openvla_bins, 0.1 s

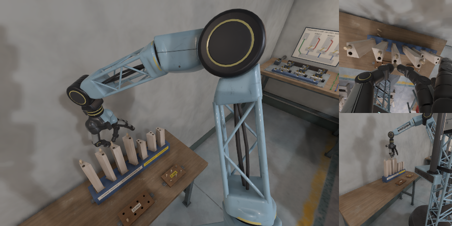R -272 127 711, 5 73 68, 60 -56 57, 6, tips 0 -16 176, 30 117 164, 0 14 178, -30 110 167. Base. Camera 908, 0 -77 -64

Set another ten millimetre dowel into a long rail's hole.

128 130 130 129 128 128 0 128 128 128 128 128 128 128 128 128 128 128 128 128 128 128
